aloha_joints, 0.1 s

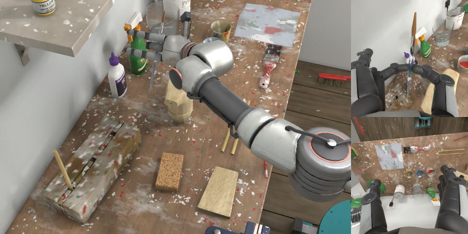R joints 135 34 -124 65 -55 100 113, 593 -282 439, 0 0 -100, 0 100 0, 126, tips 0 -75 145, 23 74 147, 0 74 147, -23 74 147. L joints 94 30 -97 64 -88 22 -118, 843 100 289, 77 -49 -41, -64 -61 -48, 3, tips 0 13 129, 23 -83 142, 0 -8 131, -23 -83 142. Torso joints 741. Camera 503 870 1009, 23 -59 -77, -94 -33 -2
[1.645, 0.531, -1.687, 1.122, -1.536, 0.381, -2.059, 0.02, 0.000, 0.013, 0.129, 0.023, -0.083, 0.142, 0.000, -0.008, 0.131, -0.023, -0.083, 0.142, 2.355, 0.587, -2.170, 1.135, -0.959, 1.750, 1.977, 1.00, 0.000, -0.075, 0.145, 0.023, 0.074, 0.147, 0.000, 0.074, 0.147, -0.023, 0.074, 0.147, 0.741]

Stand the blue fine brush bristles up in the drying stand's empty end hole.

[1.502, 0.563, -1.595, 1.051, -1.471, 0.177, -2.082, 0.00, 0.000, 0.009, 0.127, 0.023, -0.083, 0.142, 0.000, -0.003, 0.128, -0.023, -0.083, 0.142, 2.355, 0.587, -2.170, 1.135, -0.959, 1.750, 1.978, 1.00, 0.000, -0.075, 0.145, 0.023, 0.074, 0.147, 0.000, 0.074, 0.147, -0.023, 0.074, 0.147, 0.741]
